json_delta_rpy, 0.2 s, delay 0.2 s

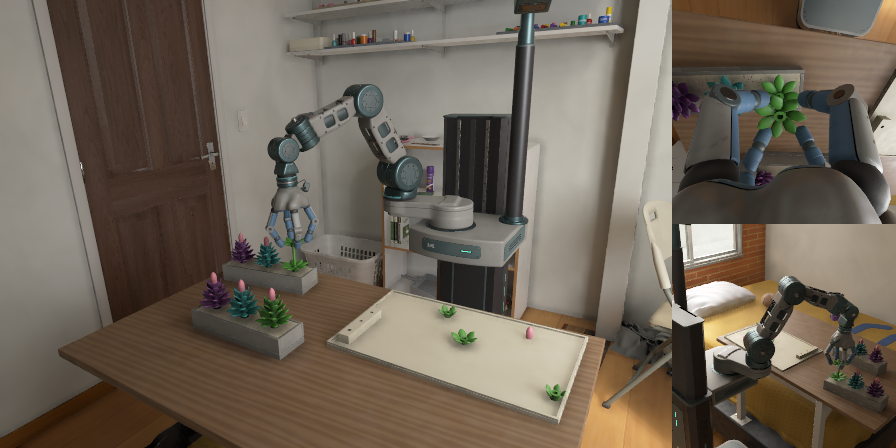R 452 -321 151, -1 5 -100, 61 79 3, 56, tips 0 -38 158, 38 0 158, 0 37 158, -39 0 158. Base. Camera 1450 539 601, -78 -55 -30, -57 82 -4

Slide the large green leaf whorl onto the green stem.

{"arm": {"position": {"x": 0.1, "y": -0.2, "z": -10.5}, "grip": 0.26}}
